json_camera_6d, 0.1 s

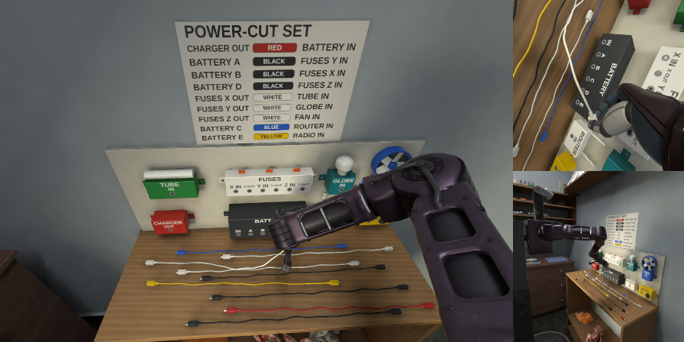R 121 170 670, 72 26 65, -64 -14 76, 1, tips 13 30 104, 13 49 105, 5 38 53, -8 35 48, -18 34 43. Base. Head -8 38. Camera 1516, 0 -79 -61
{"arm": {"position": [0.121, 0.170, 0.670], "rotation": [-0.285, 0.956, -0.067, -0.636, -0.136, 0.760], "gripper": 0.001, "thumb": [0.013, 0.030, 0.104], "index": [0.013, 0.049, 0.105], "middle": [0.005, 0.038, 0.053], "ring": [-0.008, 0.035, 0.048], "little": [-0.018, 0.034, 0.043]}, "base": [0.000, 0.000, 0.000], "head": [-0.136, 0.656]}

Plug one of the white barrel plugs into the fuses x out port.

{"arm": {"position": [0.089, 0.159, 0.657], "rotation": [-0.098, 0.981, -0.166, -0.721, 0.045, 0.691], "gripper": 0.000, "thumb": [0.014, 0.041, 0.101], "index": [0.015, 0.038, 0.101], "middle": [0.005, 0.037, 0.054], "ring": [-0.008, 0.035, 0.047], "little": [-0.018, 0.034, 0.043]}, "base": [0.000, 0.000, 0.000], "head": [-0.136, 0.656]}
